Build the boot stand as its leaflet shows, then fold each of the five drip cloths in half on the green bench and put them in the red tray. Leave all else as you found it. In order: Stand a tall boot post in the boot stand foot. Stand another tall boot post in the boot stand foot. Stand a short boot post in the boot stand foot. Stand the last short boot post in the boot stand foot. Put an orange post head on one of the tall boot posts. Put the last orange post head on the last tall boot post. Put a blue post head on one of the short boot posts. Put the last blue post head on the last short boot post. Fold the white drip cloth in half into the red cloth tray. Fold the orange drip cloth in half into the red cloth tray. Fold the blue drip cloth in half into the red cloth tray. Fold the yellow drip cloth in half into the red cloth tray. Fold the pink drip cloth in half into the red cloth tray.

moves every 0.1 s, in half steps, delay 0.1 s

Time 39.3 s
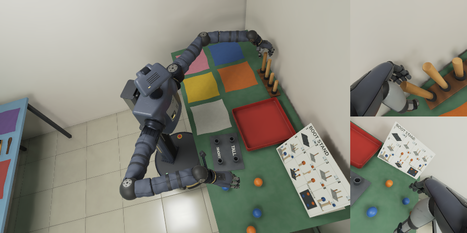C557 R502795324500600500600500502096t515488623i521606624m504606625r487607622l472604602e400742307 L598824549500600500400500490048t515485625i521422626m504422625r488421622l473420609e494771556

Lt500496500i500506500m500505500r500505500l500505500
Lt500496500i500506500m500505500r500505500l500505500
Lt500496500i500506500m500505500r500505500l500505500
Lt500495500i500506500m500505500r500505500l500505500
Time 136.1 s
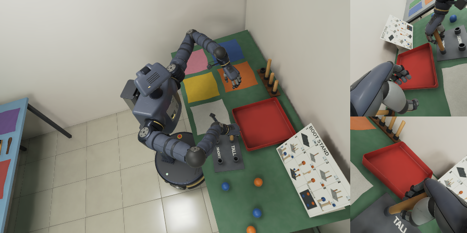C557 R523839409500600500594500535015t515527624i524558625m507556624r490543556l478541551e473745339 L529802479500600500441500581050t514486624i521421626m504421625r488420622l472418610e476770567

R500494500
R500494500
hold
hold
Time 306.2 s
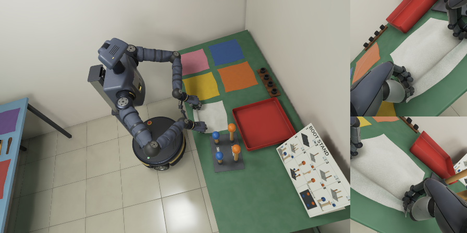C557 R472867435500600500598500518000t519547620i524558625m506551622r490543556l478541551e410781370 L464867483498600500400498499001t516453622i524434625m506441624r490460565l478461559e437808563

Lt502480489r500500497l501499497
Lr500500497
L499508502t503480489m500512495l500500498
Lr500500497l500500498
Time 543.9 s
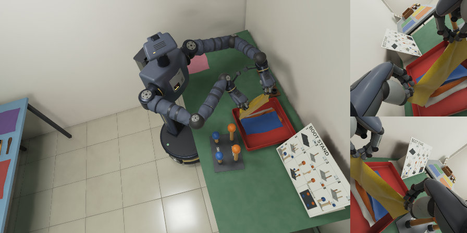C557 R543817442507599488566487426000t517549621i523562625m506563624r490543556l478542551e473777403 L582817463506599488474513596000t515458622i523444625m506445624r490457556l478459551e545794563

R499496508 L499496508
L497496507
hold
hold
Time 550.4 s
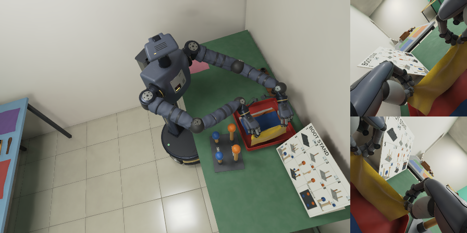C557 R556840406508594466544466417000t517549621i523562625m506563624r490543556l478542551e472789403 L599838417509594466500534594000t515458622i523444625m506445623r490457556l478459551e546803514

R489516545504502501500 L493516542504502501500
R491514541504502501500 L491514540e505508544
R493512536504500501500 L492512533504502500500
R493510529504500501500 L493512529
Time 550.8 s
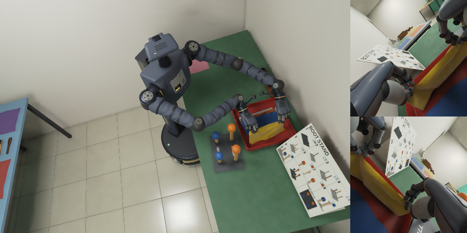C557 R555843415507594468543468416000t517549621i523562625m506563624r490543556l478542551e473793407 L598841425508594468501532595000t515458622i523444625m506445623r490457556l478459551e546806523

R494508521 L494508521502500501500
R496506516 L496506516
R496502509
hold
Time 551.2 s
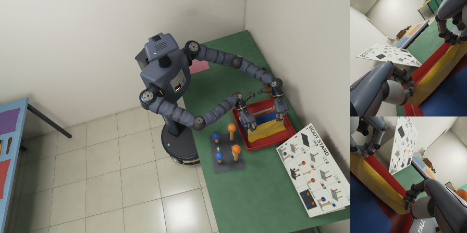C557 R554845420507595469543470415000t517549621i523562625m506563624r490543556l478542551e474795409 L597843430508595469501531595000t515458622i523444625m506445623r490457556l478459551e546808528

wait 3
R500500500
R499502502 L500502504502500501500
R497506507503502499500 L499506508
R496510516 L497510514
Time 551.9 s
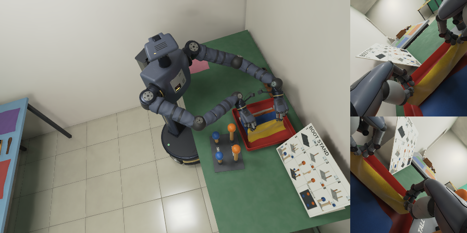C557 R553845420507595469543470415000t517549621i523562625m506563624r490543556l478542551e474795410 L597843430507595470501530595000t515458622i523444625m506445623r490457556l478459551e546808529

R496514522502500501500 L495516519502502501500
R495518526502500501500 L496520526
R493520529502502501500 L495524530504502501500
R492522531504502501500 L493524529
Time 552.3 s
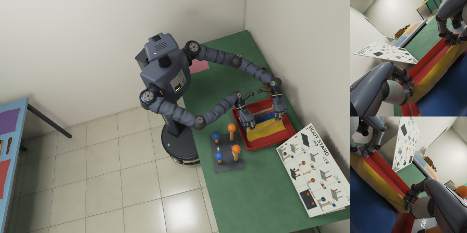C557 R553848424507595471543471414000t517549621i523562625m506563624r490543556l478542551e474797412 L596846433507595471501529596000t515458622i523444625m506445623r490457556l478459551e546809532

R492522531 L493524529504500500500
R492522531504500501500 L492526531
R492524533 L492526531502502501500
R493522529502502501500 L495526530502502501500
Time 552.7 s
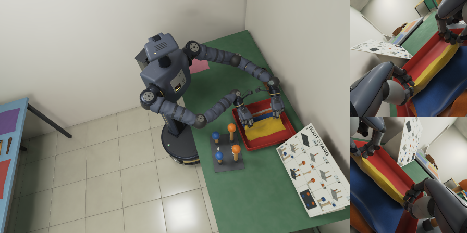C557 R551853431506596473542474413000t517549621i523562625m506563624r490543556l478542551e475800416 L594852441507596474502526596000t515458622i523444625m506445623r490457556l478459551e545812538

R494520528e499522521 L495524526
R494514521e496524518 L496520522502500501500
R496510516e497516514 L496516516
R498506510e499506508 L498508510
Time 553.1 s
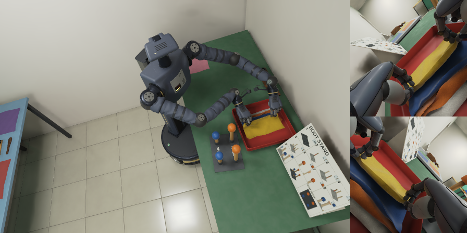C557 R550858437505596474542475413000t517549621i523562625m506563624r490543556l478542551e475805421 L593857447506597475502525597000t515458622i523444625m506445624r490457556l478459551e543814542

R498504506e499502502 L499504504
hold
hold
hold
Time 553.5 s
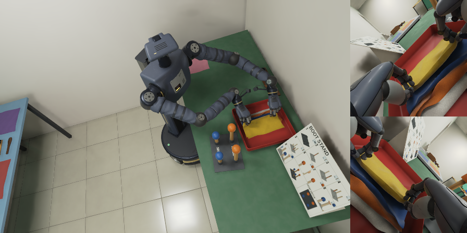C557 R550859439505596474542474413000t517549621i523562625m506563624r490543556l478542551e475806422 L593859448506597475502525597000t515458622i523444625m506445624r490457556l478459551e543814543

hold
Rt500506498i499495499r500500501l500500501 Lt501492497i499505498m500503499l500500501
R499500502t499495501i500499500m500499500r500499502l501498502 L499500502t500501500i500499499m500497500r500500503l500500503
R499500504t498483503i500503501m500502501r500498505l501498505 L500500504t500511502i500493500m500491501r501504506l501502507
R498500506t498480503i501505501m500503502r500498508l501498507 L499500508t500515503i500491501m500489502r501504507l500501505
R497500507t499483502r500499507 L497500507t500514502i501491501r500502506l500501503
R497500507 L497498507t500507501r500500504l500500502
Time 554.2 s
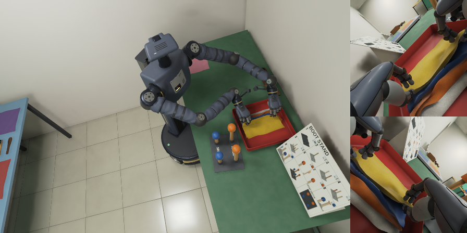C557 R549859439505596474542474413009t515539623i523563625m506564624r490541559l479540554e475806422 L593859448506597475502525597008t515463623i523440624m506440624r490459560l478460555e543814544

R497498507t500497500m500501500r500500502l500500502 L498498506i500499500
R500496506 L498498506
R500496506 L498498506l500500501
R498498506 L498496506
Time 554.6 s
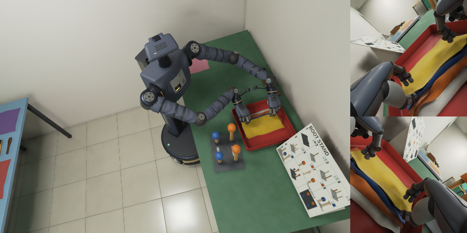C557 R549858441505596474542474413024t515527624i524566626m506566626r490540566l479539559e475806423 L593858450506597475502525597024t515473625i524434625m506434626r490460566l478460558e543814546

R498498506 L499498504
Ll501501501
R500500500
hold
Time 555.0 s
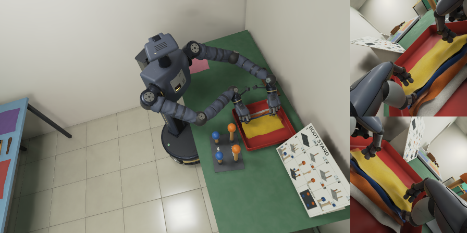C557 R549858442505596474542474413024t515527624i524566626m506567626r490540566l479539560e476806424 L592858451506597475502525597024t515473625i523434625m506434626r490460566l479461560e542814547

R500498500t500497500i500503500m500503500 L500498500t500503500i500496500m500496500
R500490500503500499500t500489500i500512500m500512500 L499490502502500501500t500512500i500488500m500488500
R499480502504498500500t500487500i500513500m500513500 L499480504504498501500t500514500i500486500m500487500
R497470501506498500500t500489500 L499468504506498500500
R497460501508496501500 L498458506508498501500
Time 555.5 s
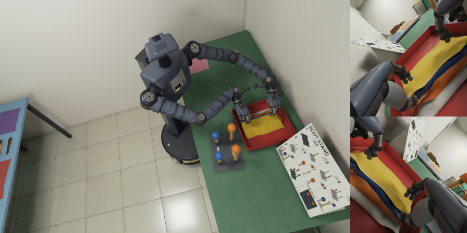C557 R549856442505597476542476413042t515519625i524576626m506576626r490540566l479539560e475805422 L592856451505597476501524597043t515482625i523424626m506424626r490460566l479461560e543813547

R496450500511494504500 L493450512510494502500
R491442501513490505500e498470465 L487444518511490504500
R480444503514484503500e491466450 L472446530513482505500
R469452503514476503500e485460439 L458450538513476505500e504462557
